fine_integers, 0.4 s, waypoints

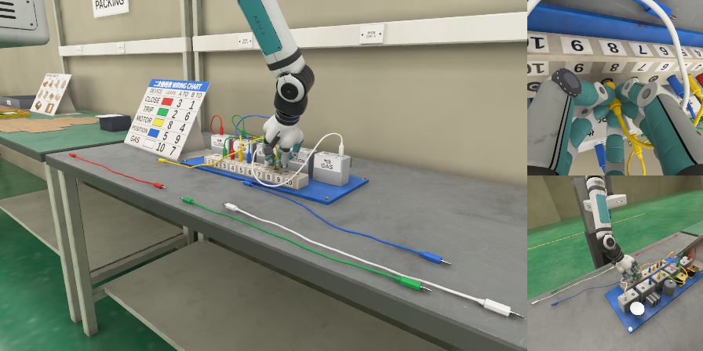R 684 -156 70, 36 42 -83, 54 64 55, 6, tips 0 -14 140, 11 -3 147, 7 7 144, -6 7 144, -10 -3 146. Camera -80 -672 302, 77 57 -29, 59 -80 2
68361,-15625,7038,9705,26585,7963,614,0,-1372,13998,1086,-290,14666,673,746,14420,-580,745,14438,-1034,-271,14569

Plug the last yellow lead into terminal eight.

68125,-15436,5441,9780,26402,8229,1347,0,-472,13398,-2314,710,11766,-1127,-1554,12020,1220,-1655,12038,2074,683,11895
